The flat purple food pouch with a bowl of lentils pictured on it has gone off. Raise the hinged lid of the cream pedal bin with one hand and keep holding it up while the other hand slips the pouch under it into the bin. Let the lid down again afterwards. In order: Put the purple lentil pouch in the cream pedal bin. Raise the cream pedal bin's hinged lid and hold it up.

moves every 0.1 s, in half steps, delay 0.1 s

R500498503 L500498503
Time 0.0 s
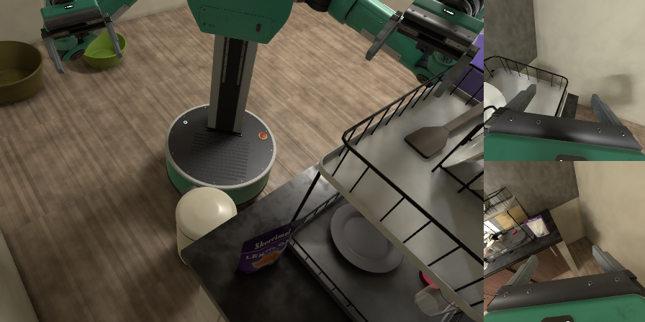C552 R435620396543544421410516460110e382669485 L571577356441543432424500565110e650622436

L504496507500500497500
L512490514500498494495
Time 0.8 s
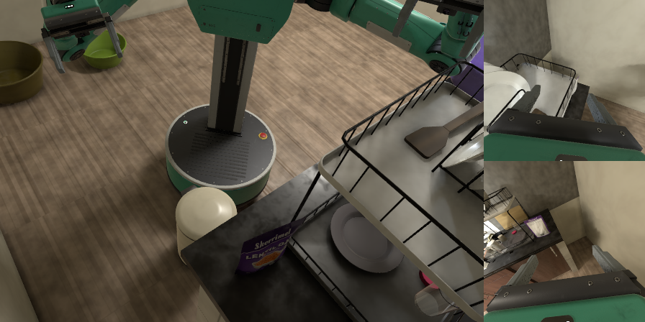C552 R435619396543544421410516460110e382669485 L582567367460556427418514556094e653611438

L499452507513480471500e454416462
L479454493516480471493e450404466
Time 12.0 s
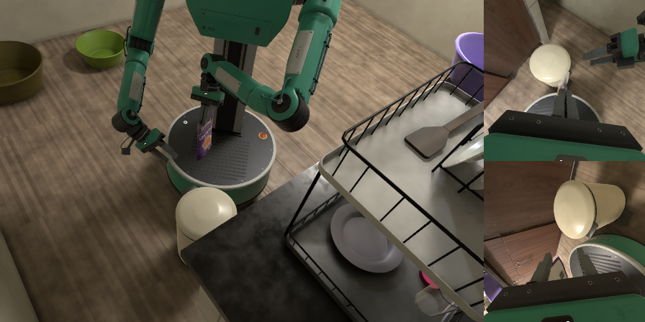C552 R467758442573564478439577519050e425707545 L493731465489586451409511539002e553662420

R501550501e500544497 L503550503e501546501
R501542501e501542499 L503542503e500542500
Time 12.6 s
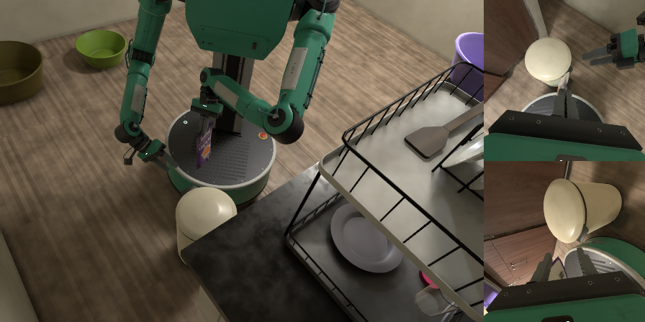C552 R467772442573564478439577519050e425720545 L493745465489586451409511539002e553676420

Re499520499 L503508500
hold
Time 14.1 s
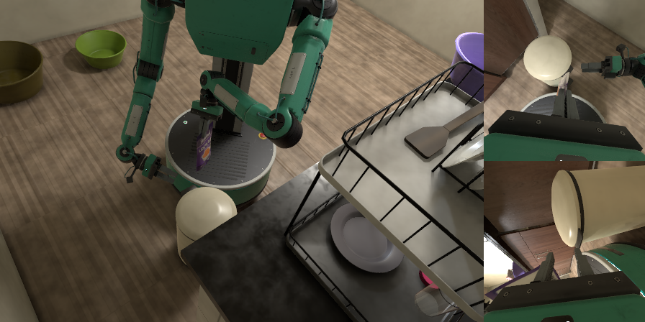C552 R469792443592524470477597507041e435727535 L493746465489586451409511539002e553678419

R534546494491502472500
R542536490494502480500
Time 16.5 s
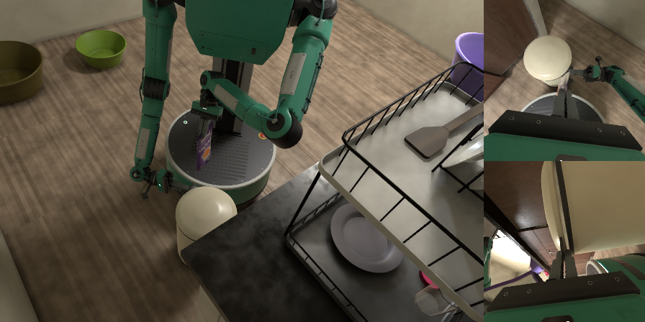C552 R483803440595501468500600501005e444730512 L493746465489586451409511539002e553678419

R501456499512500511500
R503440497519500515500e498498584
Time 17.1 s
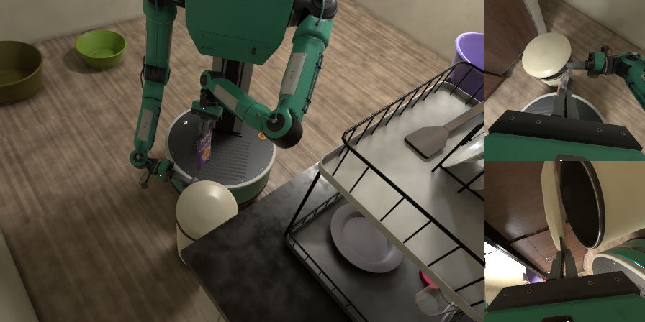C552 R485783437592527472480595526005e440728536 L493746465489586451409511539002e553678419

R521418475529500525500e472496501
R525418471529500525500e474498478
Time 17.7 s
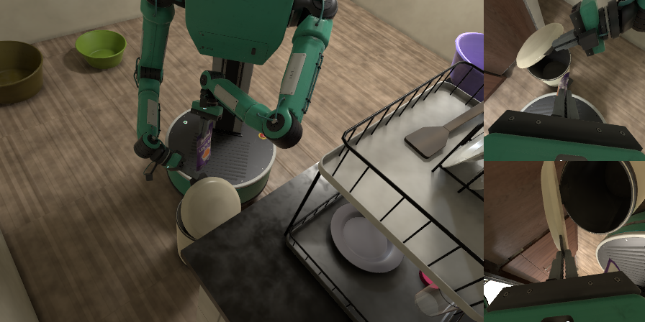C552 R493761427582555484460575552005e435728529 L493746465489586451409511539002e553678419

R541438448532500525500e516500388
R543444447530500526500e524496382
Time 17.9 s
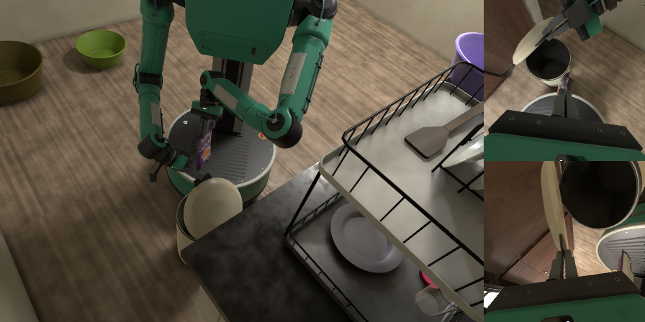C552 R497755422577563491453565560005e435729519 L493746465489586451409511539002e553678419

R545448444529500525500e532488376
R544454445527500523500e538482379
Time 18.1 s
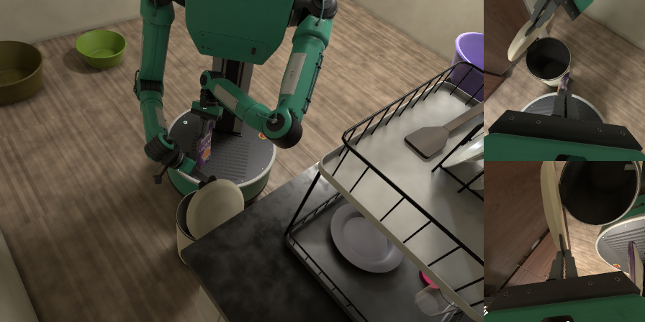C552 R502749416570571498448553566005e438728507 L493746465489586451409511539002e553678419

R540462452523500519500
R532470461519500515500
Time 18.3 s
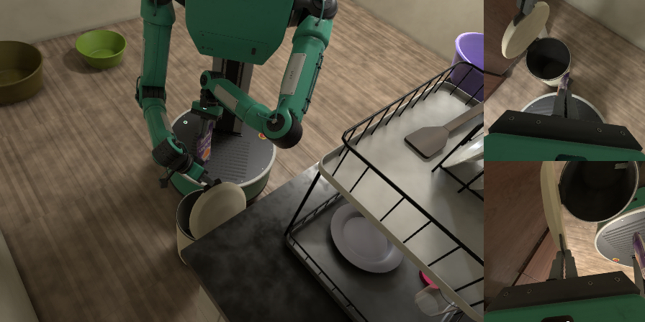C552 R506745410565576506444542571005e442727495 L493746465489586451409511539002e553678419

R522480474513500510500 L500496503
R515488484507500507500e502482460
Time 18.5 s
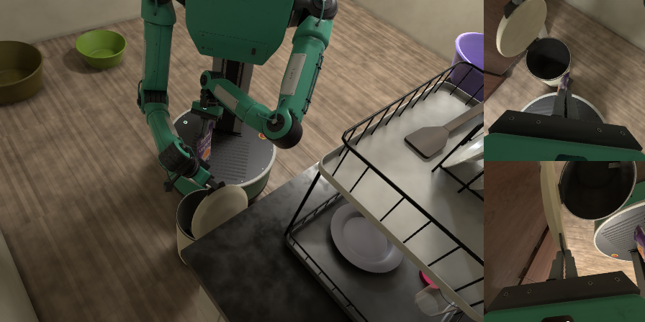C552 R509743406561579511442534574005e445724486 L493746465489586451409511539002e553678419

R507494493e492488476
hold
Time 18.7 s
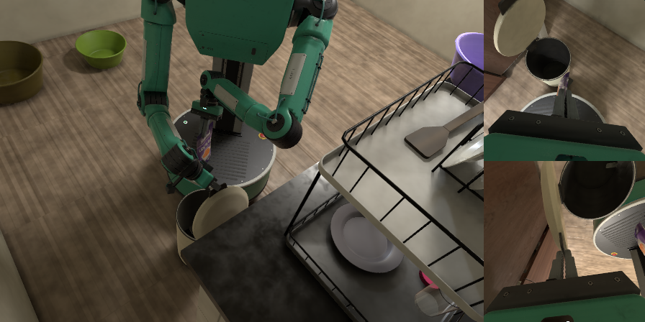C552 R511742404559580513441531575005e445722480 L493746465489586451409511539002e553678419

hold
hold
L503496500494500500500
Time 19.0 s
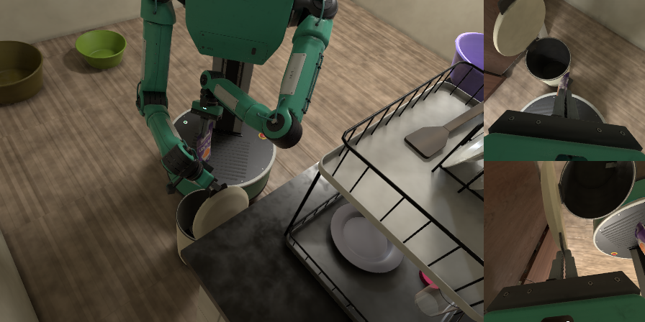C552 R511742405559580513441531575005e445722480 L493746465489586451409511539002e553678419

L503494497490498499500
L504486482483498498500e473474494
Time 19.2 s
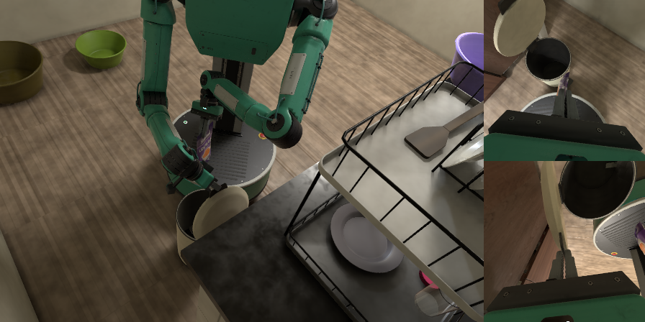C552 R511742404559580513441532575005e445722480 L493746465489586450409511539002e553678420

L503478459479502496500e464446482
L500488431482508499500e491436472
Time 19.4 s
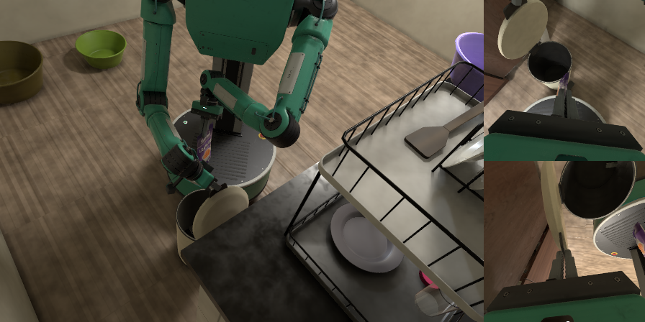C552 R511742405559580513441532575005e445722481 L493745463490583445408514537002e550676420

L496512411487512502500e522444468
L496538408494512503500e536460474
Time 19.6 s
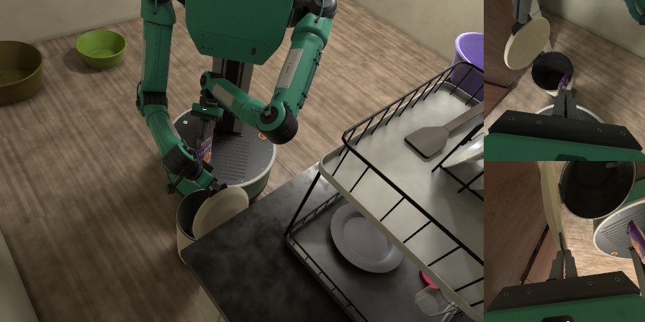C552 R510742405559580513441532575005e445722480 L493744456489579439409517539002e548670417

L497558417499512501500e543484481
L497570431503512500500e549510492
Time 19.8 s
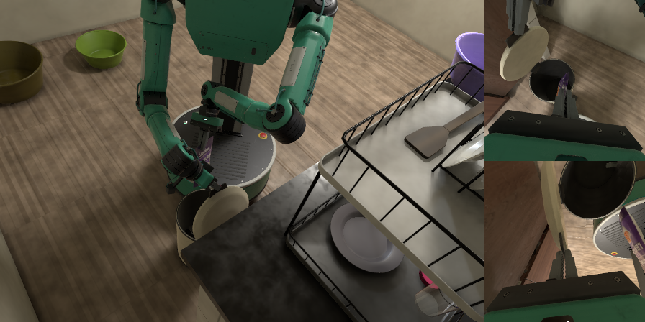C552 R511742405559580513441532575005e445722481 L493749444484577439411516543002e554665413

L497578436506512500500e544518498
L501584443507510501500e531518502
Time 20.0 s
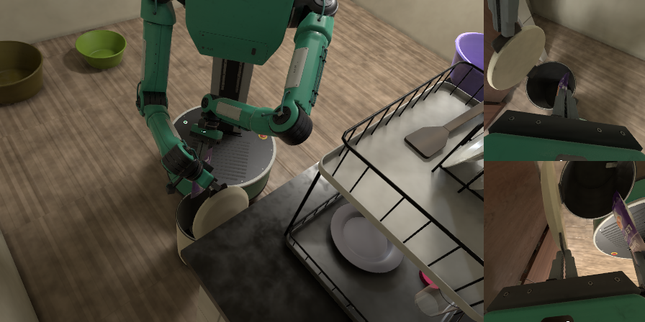C552 R510742405559580513441532575005e445722481 L492755438482578440413516547002e557666413

L503590448508508500500e523524505
L505592455508506500500e514532511
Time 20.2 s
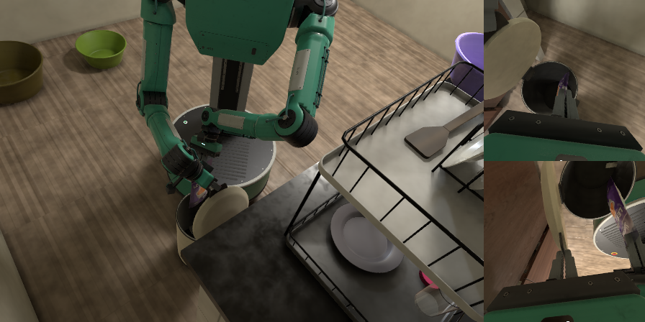C552 R511742405559580513441532575005e445722481 L492764431480579443415514550002e561668413

L505594457508504500500e509536514
L506596462510504498500e505540518
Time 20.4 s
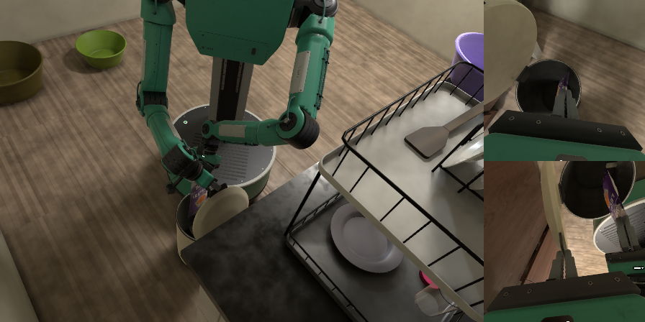C552 R510742405559580513441532575005e445722481 L492774426478581446416513553002e562671414

L509596464510504498500e502542521
L512598467508502497500e505554530
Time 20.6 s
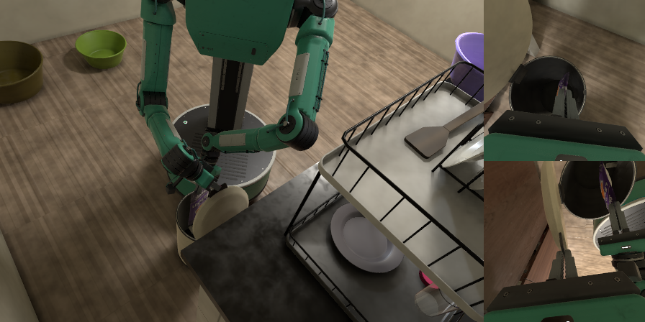C552 R511742405559580513441532575005e445722481 L493785422478583449417511554002e563675416

L512600470508500497500e515570539
L512600473510498496500e525584552
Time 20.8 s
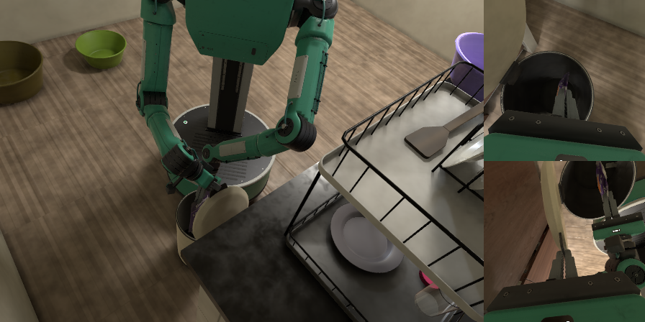C552 R511742405559580513441532575005e445722481 L494795418478585452417510555002e563680418

L518600476510496496500e517582558
L522598480510496496500e491566555
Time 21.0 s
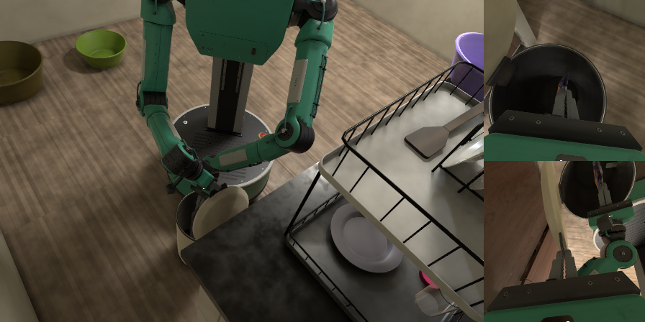C552 R511742405559580513441532575005e445722481 L495806414480587455417509555002e566689424

L519594483508494497500e480560558
L518580487507494496500e479558560
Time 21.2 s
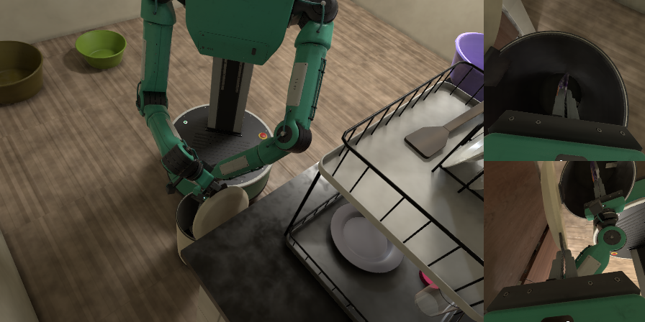C552 R511742404559580513441532575005e445722481 L497817412482589458417508554002e566696429

L518564495506494494500e474546553
L514542497504494496500e475528537
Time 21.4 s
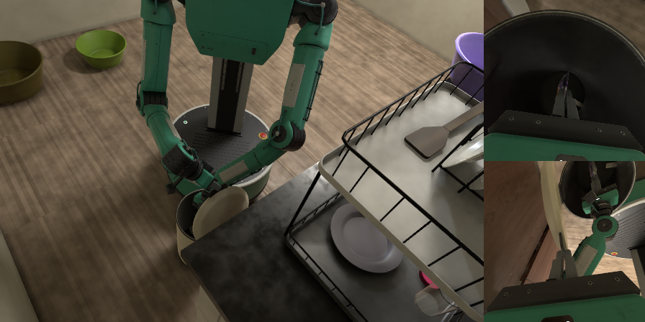C552 R511742405559580513441532575005e445722481 L499828410484591461415508552002e562704438

L507524501503496497500e479518522
L506510500
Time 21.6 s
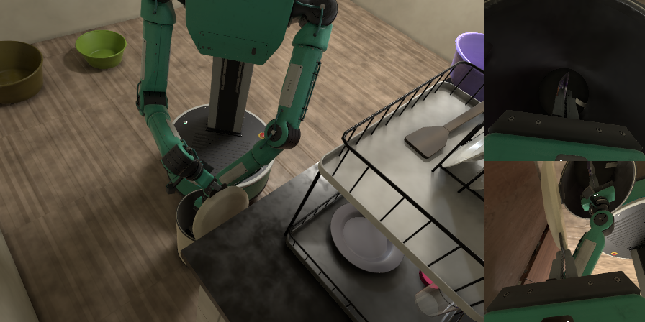C552 R511742405559580513441532575005e445722481 L500832409486591462414508551002e561705440

hold
hold
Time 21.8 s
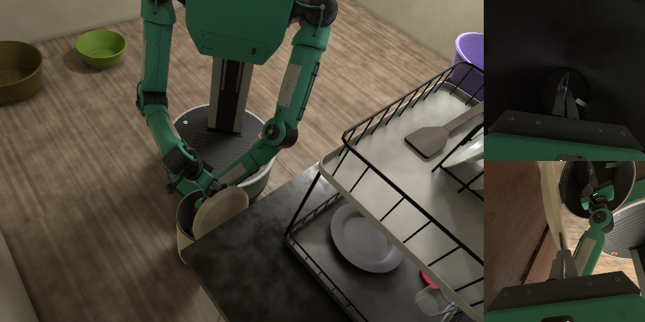C552 R511742405559580513441532575005e445722481 L501833409487592462414508551002e560706441

hold
hold
L500498500500500500538
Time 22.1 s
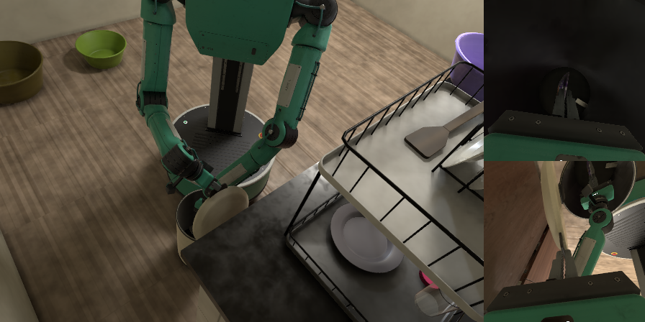C552 R511742405559580513441532575005e445722481 L501833409487592462414508551002e560706441

hold
L500498503
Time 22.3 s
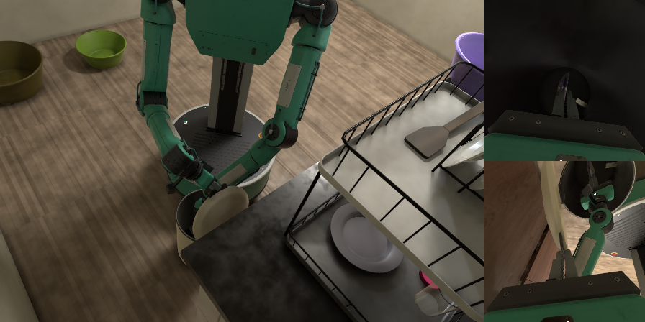C552 R511742405559580513441532575005e445722481 L501833409487592462414508551012e560706441

hold
hold
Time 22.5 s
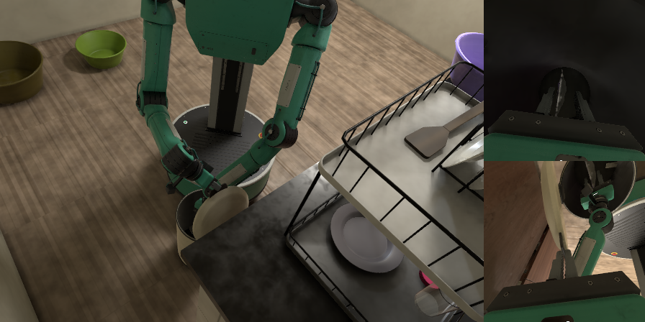C552 R511742405559580513441532575005e445722481 L500833409487592462414508551040e560706441

L502488504
L502474510
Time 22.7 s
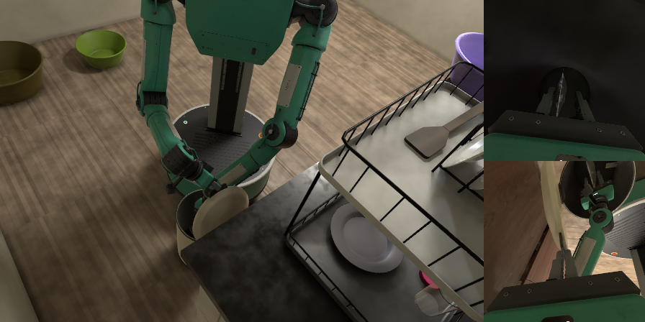C552 R511742405559580513441532575005e445722481 L500833409487592462414508551040e560706441

L499452518499498499500
L498434528498496496500
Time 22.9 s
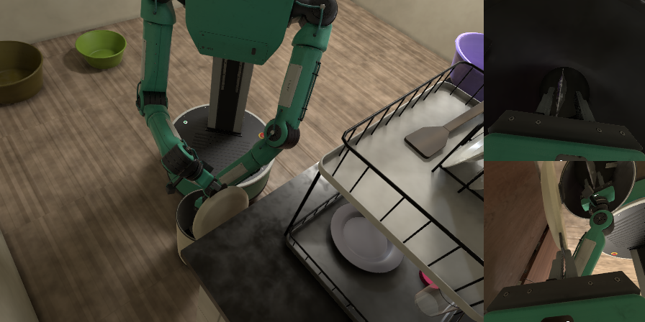C552 R511742405559580513441532575005e445722481 L501831410487592462414508551040e562705439

L491416541500496494500e526458453
L490410551498494493500e516458457
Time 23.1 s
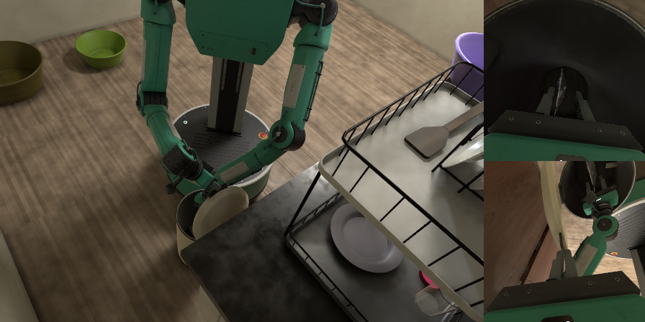C552 R511742405559580513441532575005e445722481 L500822414489592461413510549040e567699432

L490410560497494492500e509464467
L490414565497494492500e504472476
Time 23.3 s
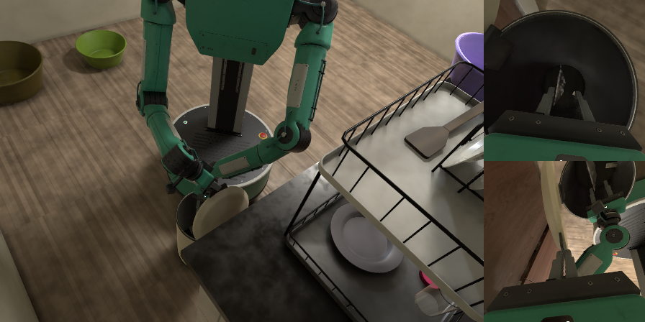C552 R511742405559580513441532575005e445722481 L499815418491592461413512548040e568697430

L493416574498492493500e500480483
L499422579498492493500e500486489
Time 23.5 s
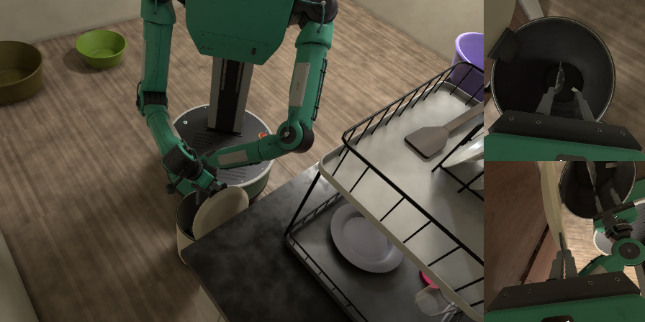C552 R511742405559580513441532575005e445722481 L498806425495591460412515546040e568694427

L508432585498494496500e501494496
L512438589499496499500e503500500
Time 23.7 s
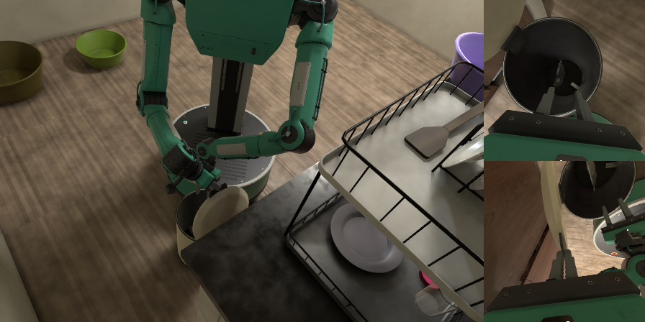C552 R511742405559580513441532575005e445722480 L498797433498591459411517543040e569692426

L516442590499496499500e503504503
L519448587e500508506
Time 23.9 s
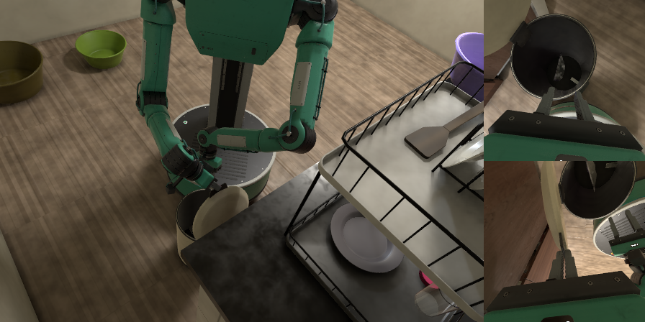C552 R511742405559580513441532575005e445722481 L499791442498591458411518542040e569692426

L517456577
L511464563501498499500
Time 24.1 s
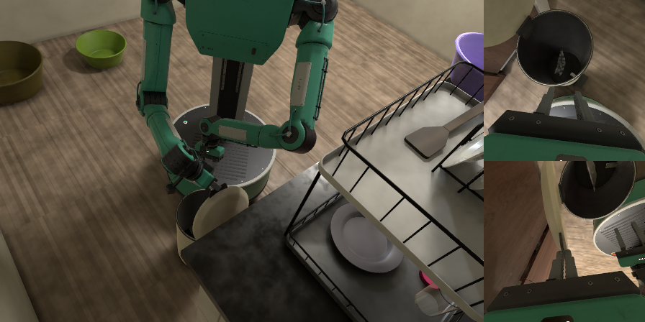C552 R511742405559580513441532575005e445722480 L501785451499591458410518541040e569693426

L507476542
L504486528
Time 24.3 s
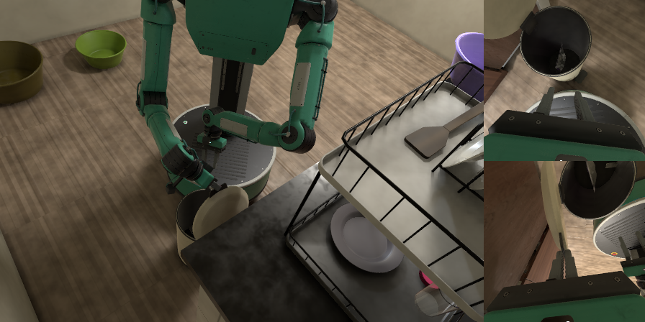C552 R511742405559580513441532575005e445722480 L503781458499591458410518540040e569694427

L502492513
L500496506
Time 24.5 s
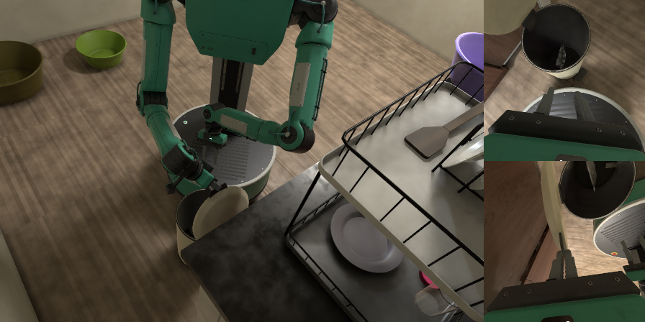C552 R511742405559580513441532575005e445722480 L503779461500591459410518540040e569694428

hold
hold
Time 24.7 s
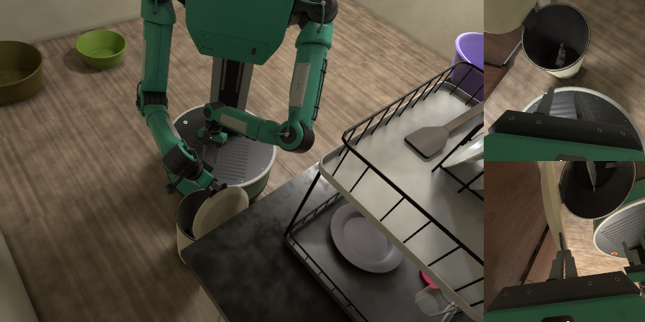C552 R511742405559580513441532575005e445722480 L503779462500591459410518540040e569695428

R496500507497500497500
R490504516493500496500
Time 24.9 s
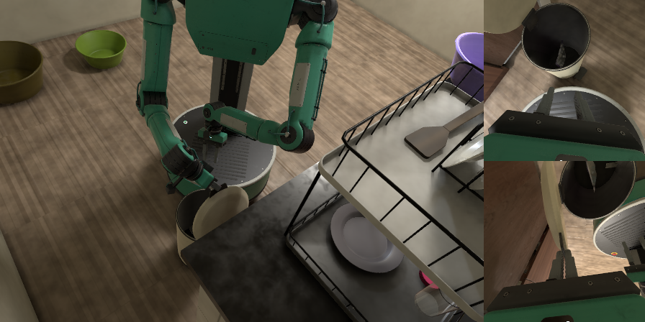C552 R510742405559580512441532575005e445722480 L503779461500591459410518540040e569695428

R478512529487500490500
R468520542481498485500
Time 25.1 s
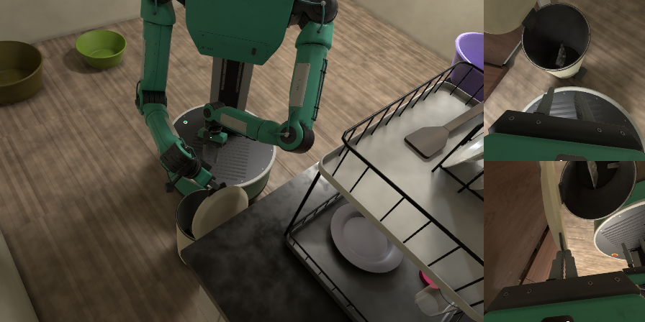C552 R508743407562578509443537573005e442724486 L503779461500591459410518540040e569695428

R460532550477498481500
R456540555473500479500
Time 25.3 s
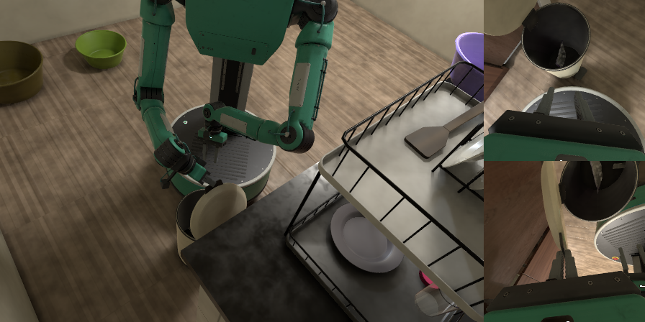C552 R505745411566575504444545570005e440725491 L503779462500591459410518540040e569695428

R458546556470500477500
R460550553471500475500e477506614
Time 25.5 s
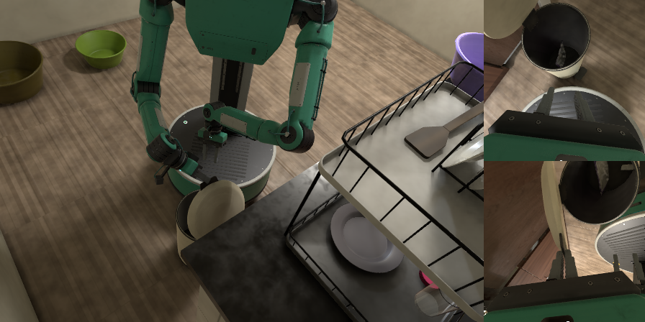C552 R501750417571570497448556565005e436727502 L503779462500591459410518540040e569695428

R463554550473500477500e487502604
R464558546471500478500e491496594
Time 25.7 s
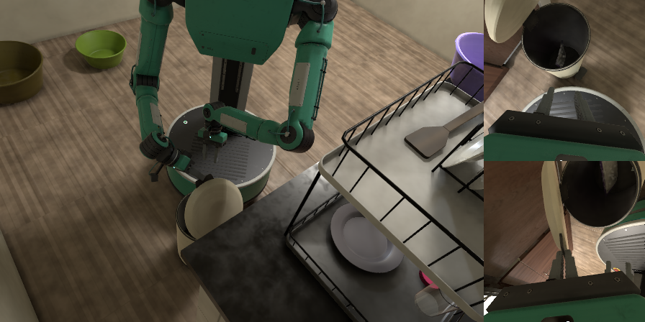C552 R496755423578562490454567559005e433728515 L503779461500591459410518540040e569695428

R467562543470500477500e496494579
R470568540470500477500e503494566
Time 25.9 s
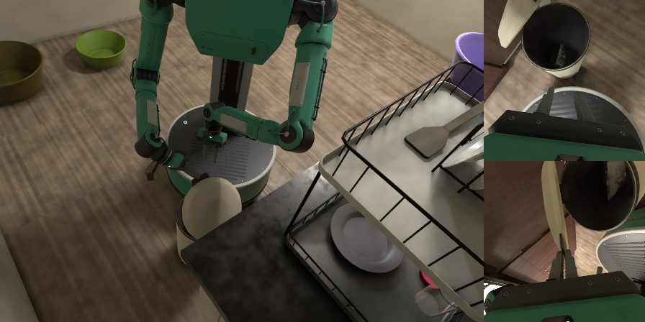C552 R492761427582554484460576551005e432728525 L503779461500591459410518540040e569695428

R474570536470500477500e512498548
R477572533470500477500e521500531
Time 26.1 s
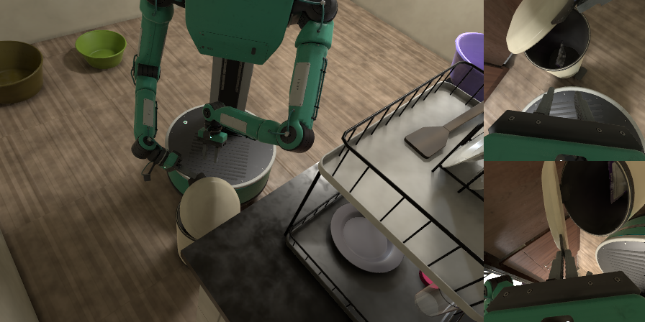C552 R489768432587545479467584543005e432727532 L503779462500591459410518540040e569694428

R479574527471500478500e529504511
R482576524471500478500
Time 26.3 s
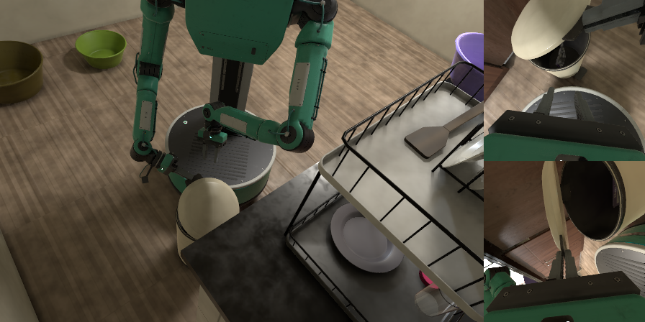C552 R486776435590535474474591533005e433727536 L503779462500591459410518540040e569695428

R488576519471500478500
R490576516471500478500
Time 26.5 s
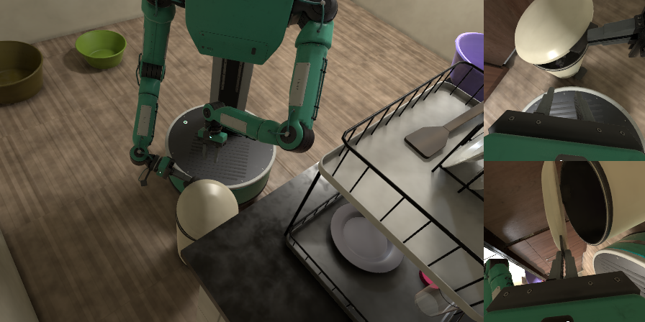C552 R484784438593525471482595524005e436728536 L503779462500591459410518540040e569695428

R495568509474500481500
R499558504477500484500
